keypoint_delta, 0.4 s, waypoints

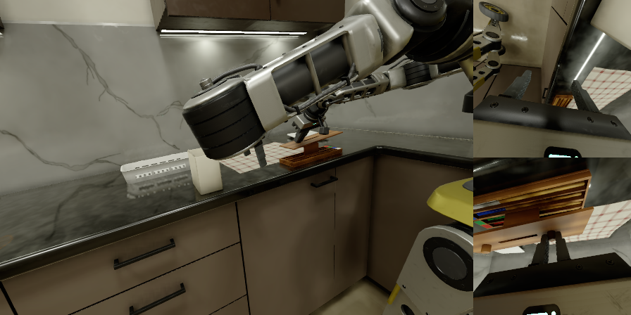R 232 194 865, -24 76 60, -89 8 -45, 14. L 33 180 623, 19 94 28, -44 -17 88, 79. Camera 1139, -3 27 96, 99 11 0

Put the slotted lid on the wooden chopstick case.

R495506493485500494510498506 L500500500
